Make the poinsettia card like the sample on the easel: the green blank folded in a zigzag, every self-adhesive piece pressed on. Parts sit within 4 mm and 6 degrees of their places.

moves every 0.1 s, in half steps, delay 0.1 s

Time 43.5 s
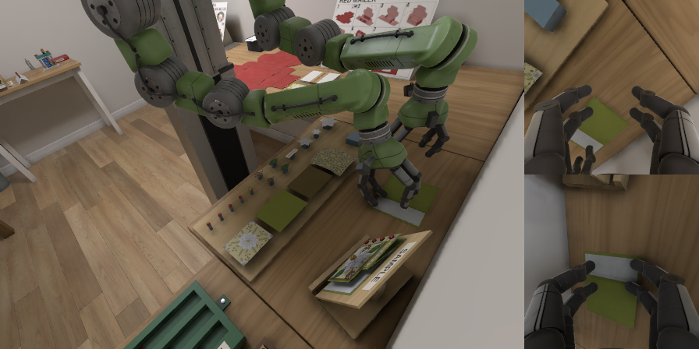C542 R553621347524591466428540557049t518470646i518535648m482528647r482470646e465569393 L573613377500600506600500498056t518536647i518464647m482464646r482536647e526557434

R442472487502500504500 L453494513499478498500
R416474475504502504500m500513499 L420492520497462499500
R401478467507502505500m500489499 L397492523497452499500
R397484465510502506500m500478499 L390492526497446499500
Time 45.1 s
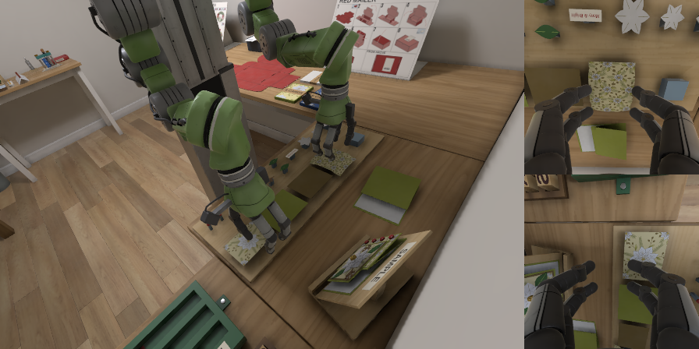C542 R477608322511599488428516567045t518470646i518531646m482531646r482470646e432565393 L528610388500600500570500571056t518536647i518464647m482464646r482536647e500557459

R397486465510502506500
R397486465508502507500
R398484466508502507500
R401484467510502506500
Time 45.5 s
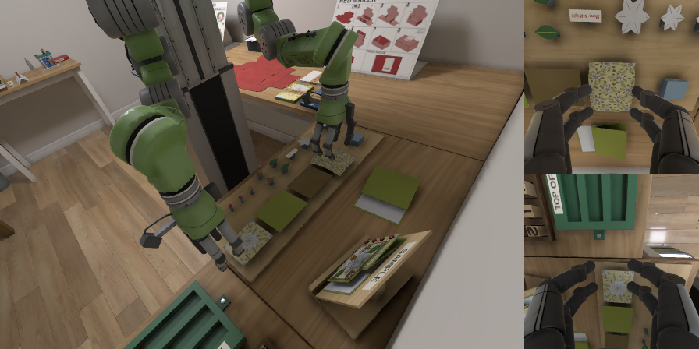C542 R455605314507600495428509569045t518470646i518531646m482531646r482470646e429561389 L528610388500600500570500571056t518536647i518464647m482464646r482536647e500557459

R406486469510502506500
R425490475507502505500
R449492483504502504500
R474494493
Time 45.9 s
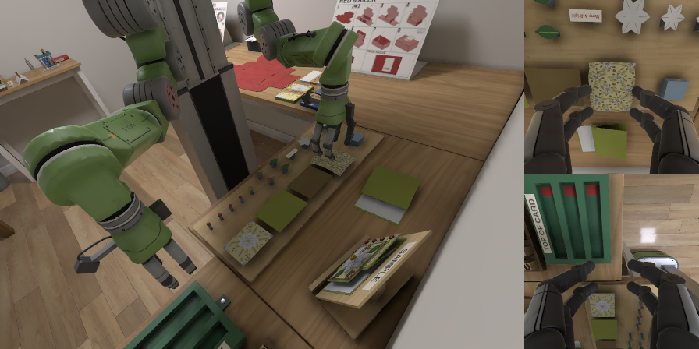C542 R436602307504600502429502570045t518470646i518531646m482531646r482470646e426555382 L527610387500600500570500571056t518536647i518464647m482464646r482536647e500557459

hold
hold
hold
hold
